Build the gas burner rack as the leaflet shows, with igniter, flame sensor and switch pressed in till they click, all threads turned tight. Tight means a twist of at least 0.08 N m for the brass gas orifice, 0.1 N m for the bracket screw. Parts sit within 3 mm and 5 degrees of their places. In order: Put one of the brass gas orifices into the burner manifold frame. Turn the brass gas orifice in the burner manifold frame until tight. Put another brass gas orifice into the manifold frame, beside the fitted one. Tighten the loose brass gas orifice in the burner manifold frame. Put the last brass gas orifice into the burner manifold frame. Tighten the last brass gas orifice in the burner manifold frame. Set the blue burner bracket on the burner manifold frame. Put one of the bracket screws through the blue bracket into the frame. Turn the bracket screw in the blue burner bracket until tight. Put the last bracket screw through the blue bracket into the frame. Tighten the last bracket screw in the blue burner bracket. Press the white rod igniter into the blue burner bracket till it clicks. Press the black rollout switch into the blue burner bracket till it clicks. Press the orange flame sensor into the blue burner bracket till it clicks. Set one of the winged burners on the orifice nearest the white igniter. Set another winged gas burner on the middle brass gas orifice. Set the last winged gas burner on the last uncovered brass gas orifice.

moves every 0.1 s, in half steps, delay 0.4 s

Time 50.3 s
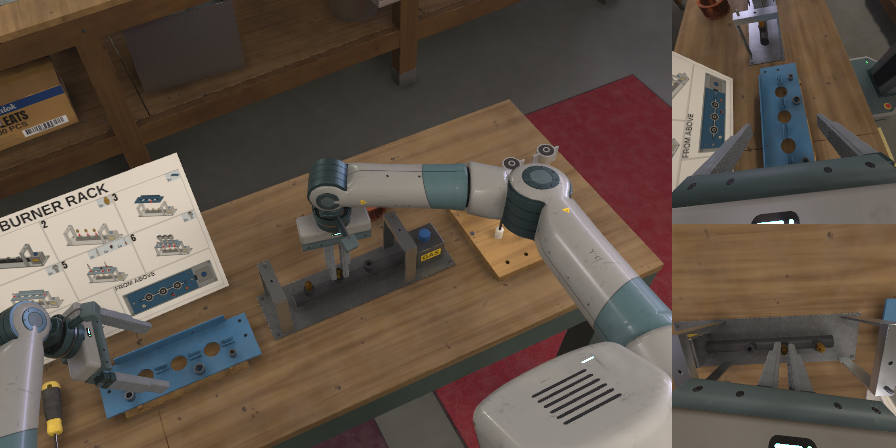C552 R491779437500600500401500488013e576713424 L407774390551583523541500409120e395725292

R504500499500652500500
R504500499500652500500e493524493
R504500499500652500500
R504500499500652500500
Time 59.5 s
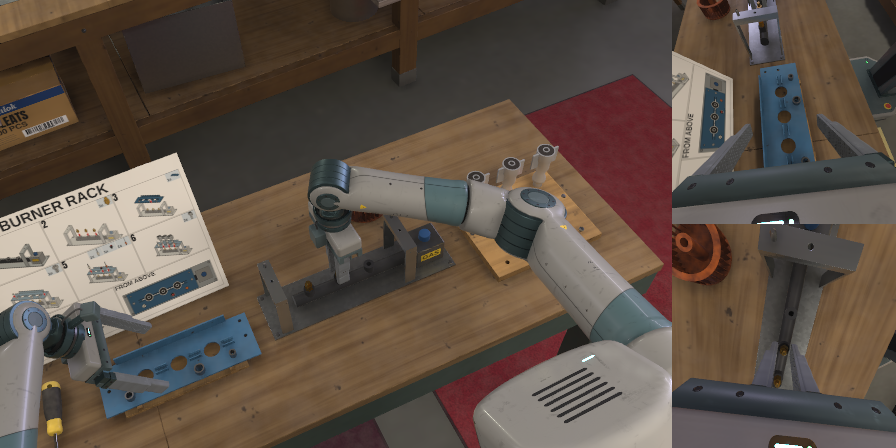C552 R491779437500600500546500411023e575724422 L408774390551583523541500409120e395725292

R502498498500400500500
R502498500500366500500
R502498500500352500500
R504498499500348500500
R502498498500346502500
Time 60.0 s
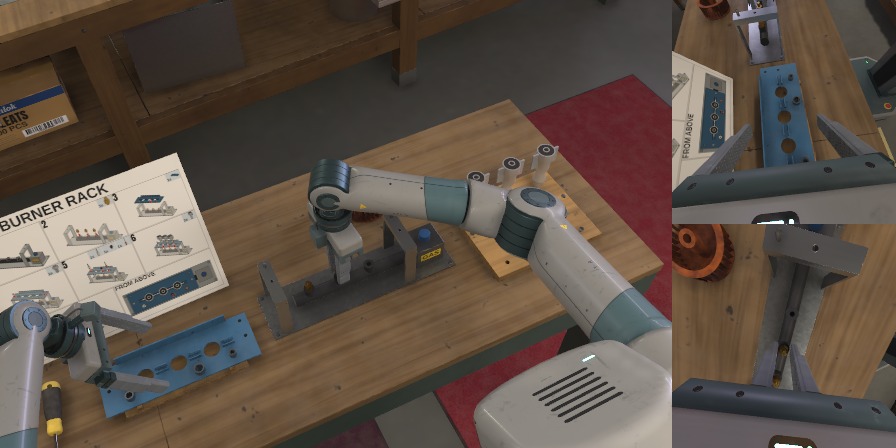C552 R491779437500600500553500415023e575723422 L408774390551583523541500409120e395725292

R502498498500348502500
R504498497500350500500
R502496500500352500500
R502496500500354500500
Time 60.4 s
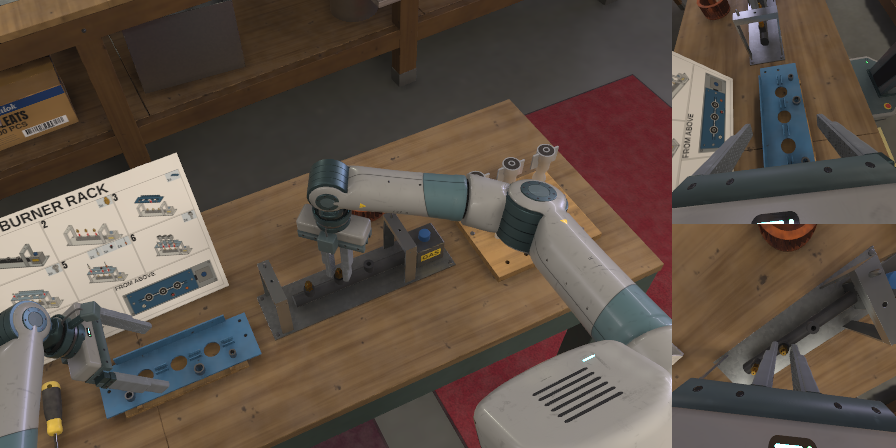C552 R491779437501600500597499477023e575719423 L407774390551583523541500409120e395725292

R502498500500354500500
R502498500500354500500
R504498499500352500500
R504498497500352500500
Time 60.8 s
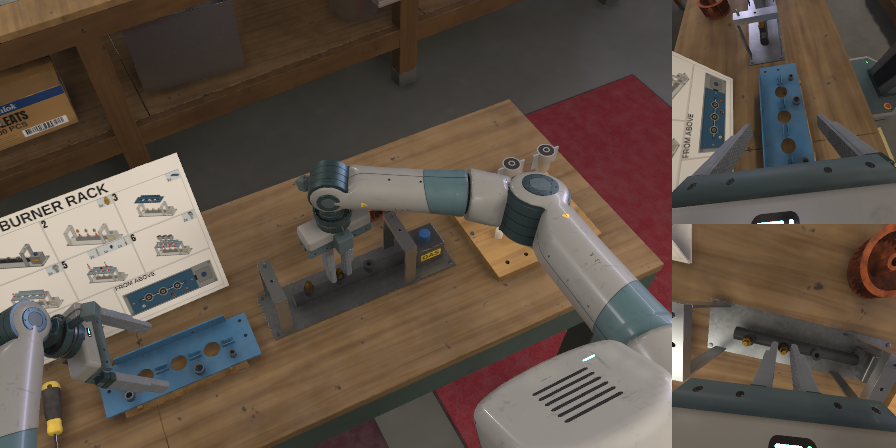C552 R491779437500600500581500558023e576716424 L408774390551583523541500409120e395725292

R504498497500354500500
R502498498500354500500
R502498500500354500500
R502498500500354500500
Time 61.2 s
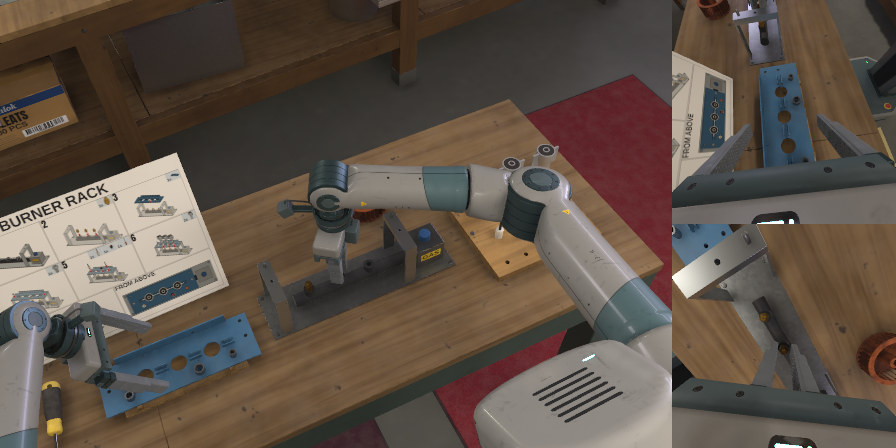C552 R491779437500600500512500599023e576713424 L407774390551583523541500409120e395725292

R502498500500354500500
R502498500500352498500
R504498497500352498500
R502498498500352498500
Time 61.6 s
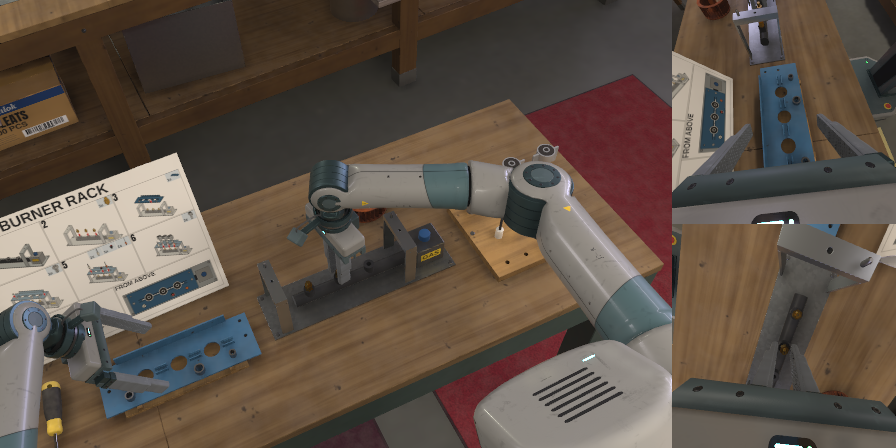C552 R491779436500600501435500576023e576711425 L407774390551583523541500409120e395725292

R502496498500354500500
R502496500500354500500
R504498499500368500500
R504498499500408500500
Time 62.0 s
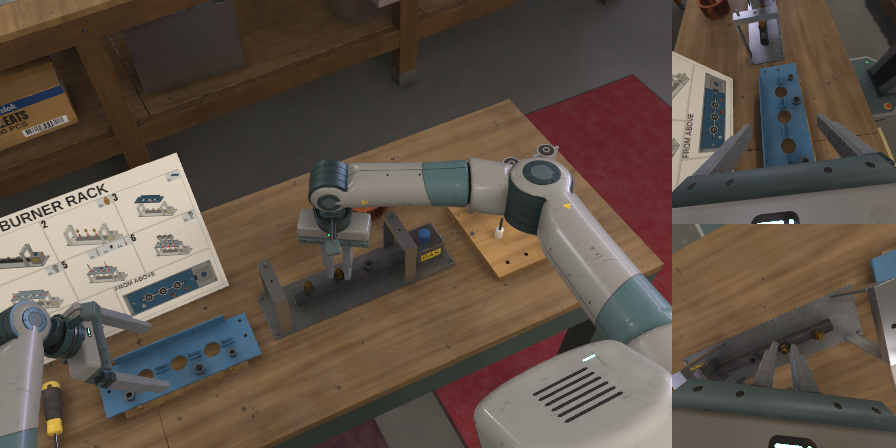C552 R491779437500600500400500503023e576709425 L408774390551583523541500409120e395725292

R504498497500452500477
R502498498
hold
hold
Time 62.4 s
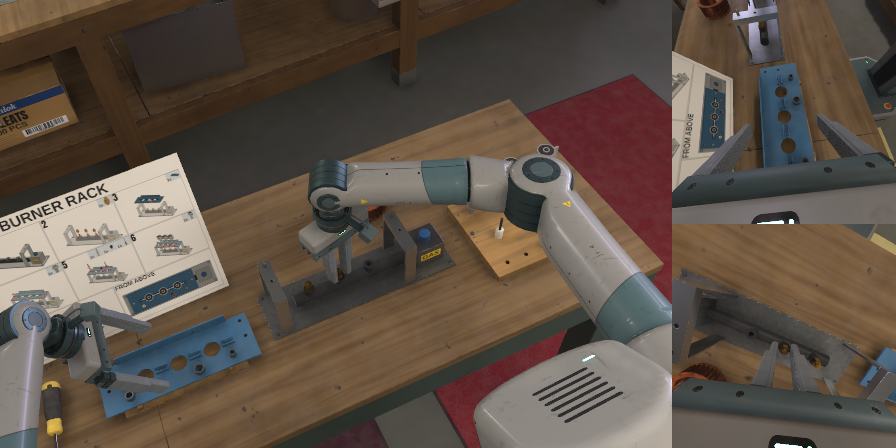C552 R491779437500600500430500429023e576708425 L407774390551583523541500409120e395725292

R504498499500514500500
R504498499500554500500
R504498499500598500500
R504498499500630500500e495518497
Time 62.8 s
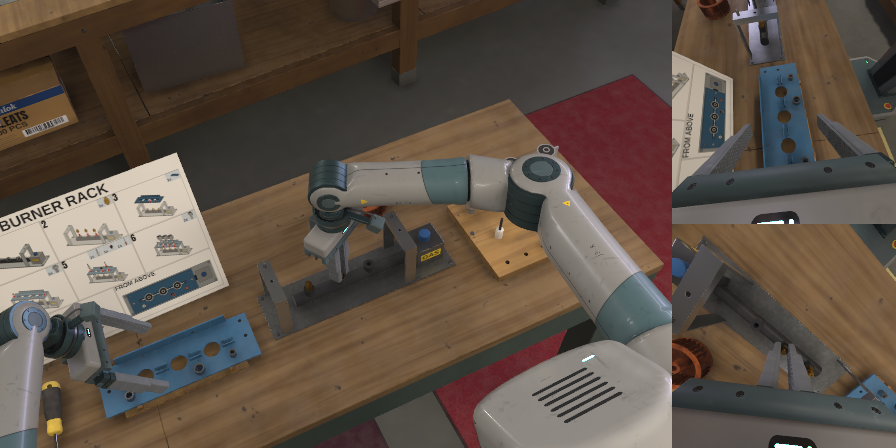C552 R491779436500600500446500416013e576708425 L407774390551583523541500409120e395725292

R504498499500642500500
R504498499500646500500
R504498499500646500500
R504498499500646500500
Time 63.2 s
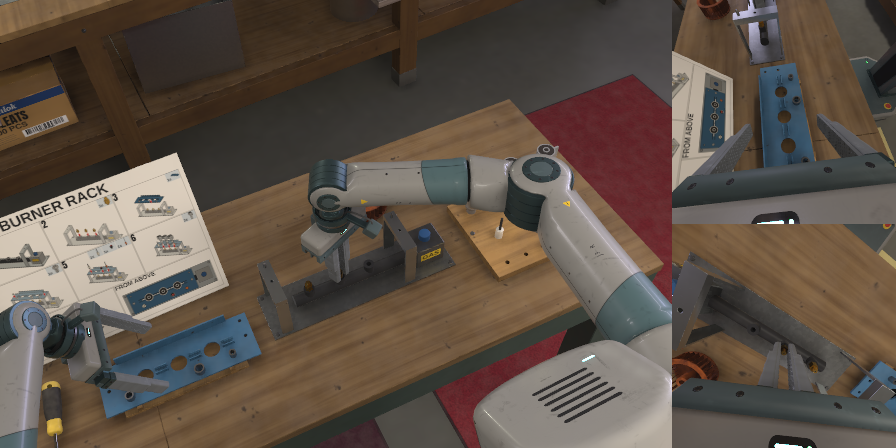C552 R491779436500600500428500431013e576708425 L407774390551583523541500409120e395725292

R504498499500646500500
R504498499500648500500
R504498499500648500500
R504498499500648500500
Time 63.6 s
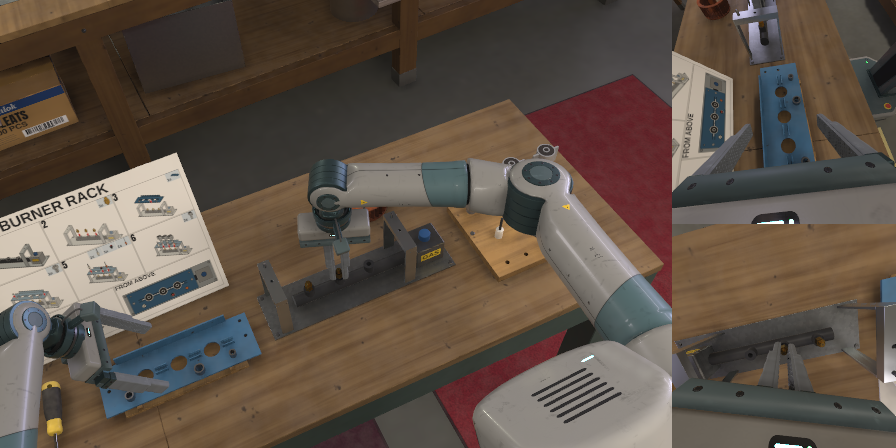C552 R491779436500600500400500505013e576710425 L407774390551583523541500409120e395725292

R504498499500646500500
R504498499500646500500
R504498499500646500500
R504498499500648500500
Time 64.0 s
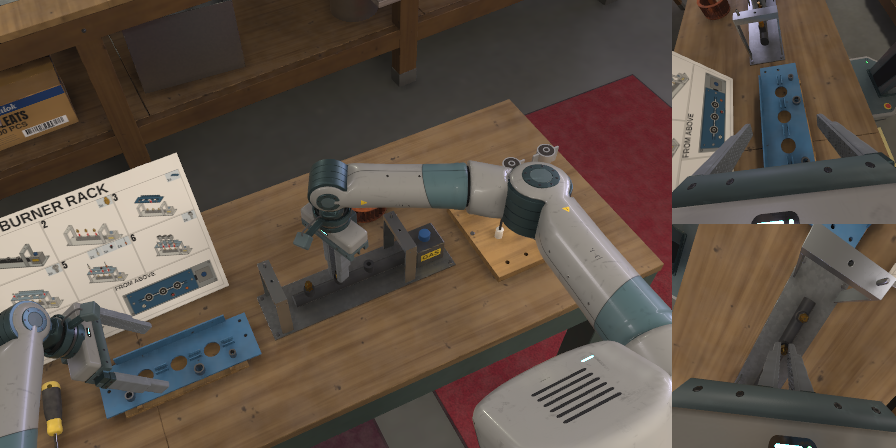C552 R491779436500600500436500577013e576712424 L407774390551583523541500409120e395725292

R504498499500648500500
R504498499500646500500
R504500499500646500500e493524493
R504500499500648500500
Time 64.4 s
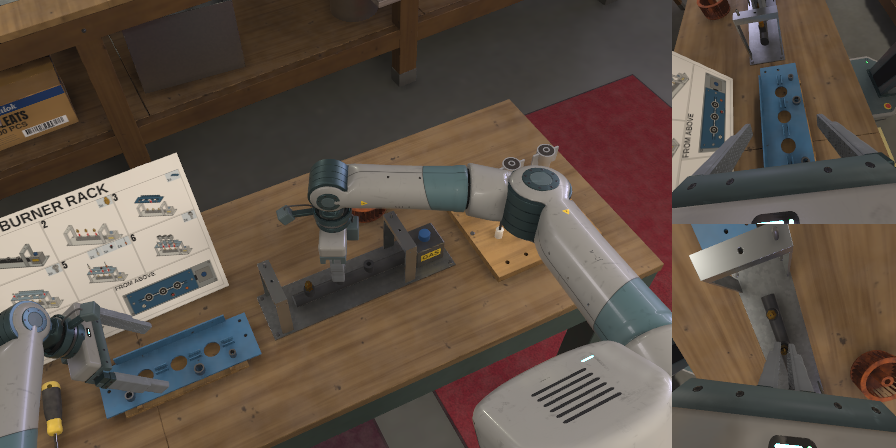C552 R491779437500600500514500599013e576714424 L407774390551583523541500409120e395725292

R504500499500650500500
R504500499500652500500
R504500499500654500500
R504500499500654500500
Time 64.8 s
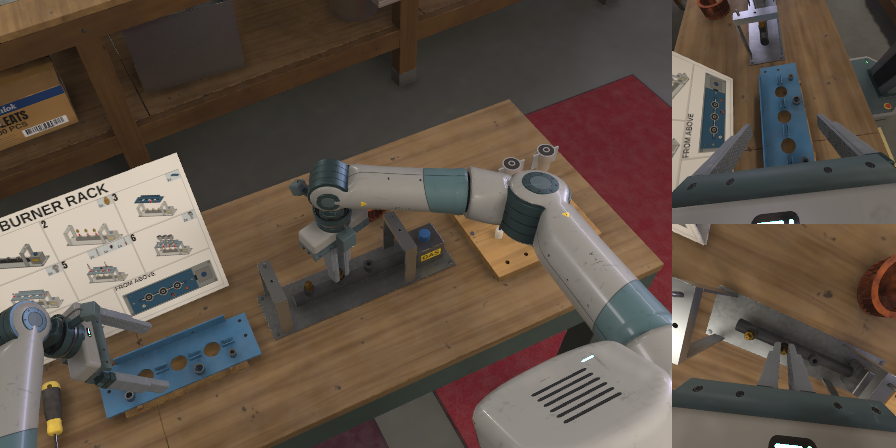C552 R491779437500600500582500557013e576716424 L407774390551583523541500409120e395725292

R504500499500654500500
R504500499500636500500
R504500499500592500500
hold
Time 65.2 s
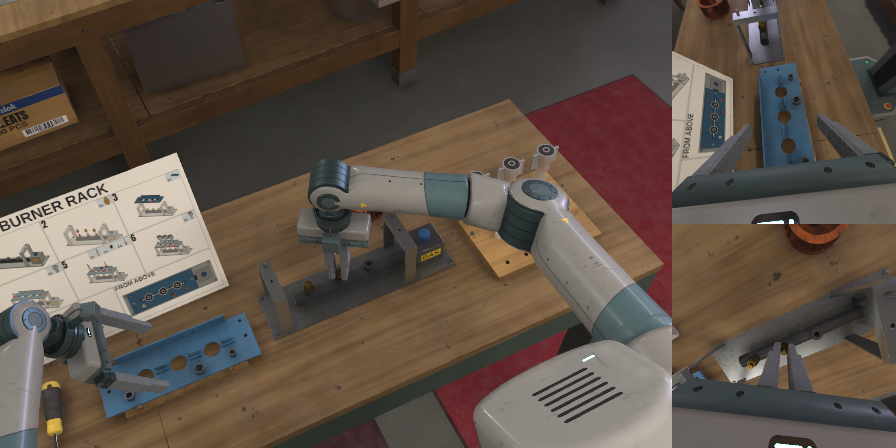C552 R491779437500600500597500475013e575720423 L407774390551583523541500409120e395725292

hold
hold
hold
R504498499500500500510
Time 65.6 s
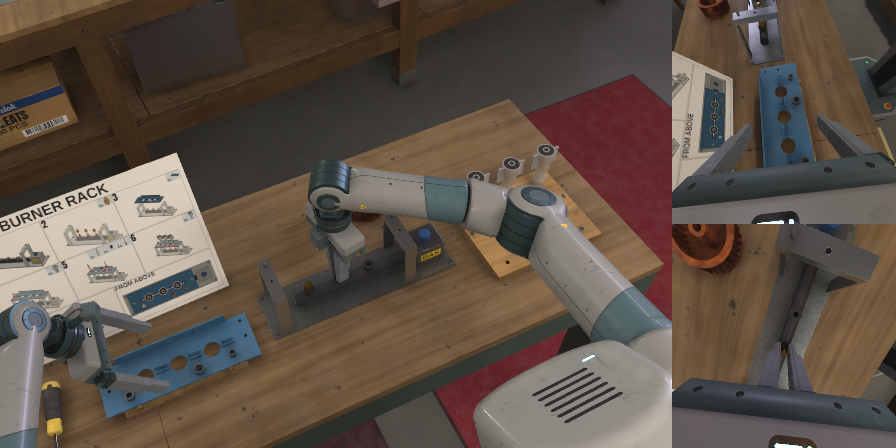C552 R491779437500600500552500415013e575723422 L407774390551583523541500409120e395725292

hold
hold
R502498498
R500498498500496500500
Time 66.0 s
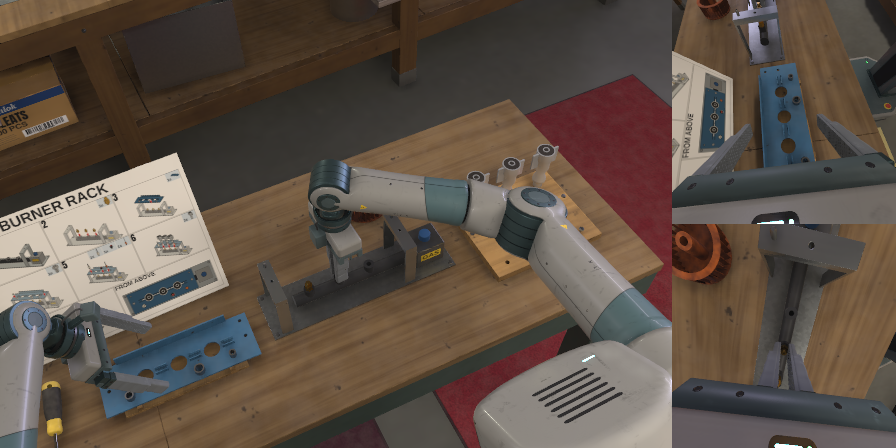C552 R491779437500600500546500411013e575723422 L407774390551583523541500409120e395725292

R500498498500460500500e499462508
R502498498500414500500e501426516
R504496499502376500500e501422516
R504496499500358500500
